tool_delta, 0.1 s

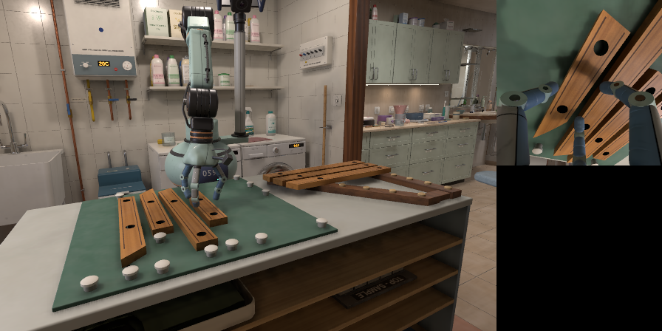R -138 246 738, -8 100 -4, -89 -9 -44, 72, tips 0 -44 146, 38 22 146, -38 22 146. Base. Camera 294, -1 21 98, 100 3 0

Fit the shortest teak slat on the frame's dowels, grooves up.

R500498517500500500501t500500500i500500500m500500500
